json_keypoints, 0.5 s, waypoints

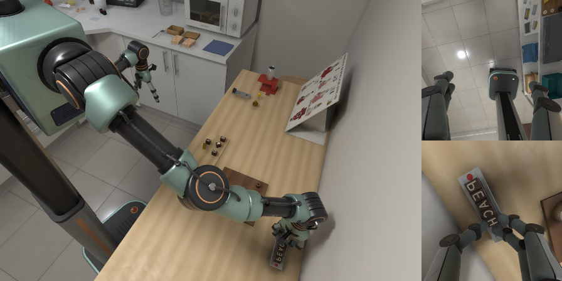R 305 -713 946, -3 3 -100, 12 99 3, 10, tips 0 -15 145, 12 18 147, -12 7 144. L 474 185 989, 0 0 -100, 0 -100 0, 126, tips 0 75 145, 12 -74 147, -12 -74 147. Base. Camera -92 -688 1789, 51 40 -76, 64 -76 3
{"right": {"points": [308.1, -716.9, 1066.0, 303.3, -728.2, 945.7, 306.9, -698.7, 946.4], "thumb": [0.0, -14.6, 144.9], "index": [11.5, 17.6, 146.7], "middle": [-11.5, 6.7, 144.0]}, "left": {"points": [474.1, 184.7, 1108.7, 473.8, 111.8, 988.6, 473.8, 257.9, 988.7], "thumb": [0.0, 75.1, 145.4], "index": [11.5, -74.1, 146.5], "middle": [-11.5, -74.1, 146.5]}, "base": [0.0, 0.0, 0.000]}

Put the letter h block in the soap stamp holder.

{"right": {"points": [307.9, -716.7, 1064.7, 302.4, -732.2, 944.3, 307.0, -694.2, 945.3], "thumb": [0.0, -19.5, 145.1], "index": [11.5, 22.3, 146.9], "middle": [-11.5, 11.7, 144.0]}, "left": {"points": [473.6, 184.9, 1108.9, 473.5, 111.8, 988.9, 473.5, 257.9, 988.9]}}
